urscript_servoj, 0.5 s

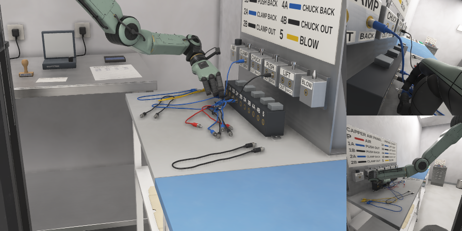R joints -33 36 45 -51 -100 129, 665 150 29, 28 -25 -93, -6 -97 24, 0, tips 22 43 128, 25 66 131, 8 54 76, -13 51 67. Torso joints 744. Base. Camera 219 -1326 477, 17 93 -32, 98 -18 -1
servoj([-0.5698, 0.6368, 0.7829, -0.8847, -1.7400, 2.2591])
rq_move(255)
set_thumb([0.022, 0.043, 0.128])
set_index([0.025, 0.066, 0.131])
set_middle([0.008, 0.054, 0.076])
set_ring([-0.013, 0.051, 0.067])
set_torso([0.744])
set_base([0.000, 0.000, 0.0000])

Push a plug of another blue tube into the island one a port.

servoj([-0.5701, 0.6380, 0.7801, -0.8852, -1.7404, 2.2594])
set_thumb([0.024, 0.054, 0.123])
set_index([0.027, 0.055, 0.125])
set_middle([0.009, 0.055, 0.075])
set_ring([-0.013, 0.052, 0.065])
set_base([0.000, 0.000, 0.0002])
